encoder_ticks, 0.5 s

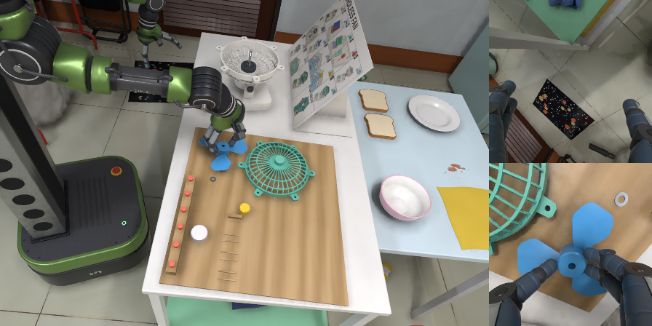R joints 14 -3 87 22 -50 144, 487 -293 839, -2 0 -100, -98 -22 2, 31, tips 0 -24 146, 12 24 147, -12 24 147. L joints 14 1 62 0 -80 1, 420 307 720, 37 11 -92, -89 -25 -39, 126, tips 0 75 145, 12 -74 147, -12 -74 147. Torso joints 776. Base. Camera 258 -885 1578, 28 55 -79, 94 -32 11
2210,2011,3032,2298,1481,3684,31,0,-24,146,12,24,147,-12,24,147,2209,2055,2755,2052,1138,2064,126,0,75,145,12,-74,147,-12,-74,147,776,0,0,2048

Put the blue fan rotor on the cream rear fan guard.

2210,2007,3055,2292,1463,3693,14,0,-13,142,12,15,144,-12,14,144,2208,2055,2755,2051,1138,2065,126,0,75,145,12,-74,147,-12,-74,147,776,0,0,2048
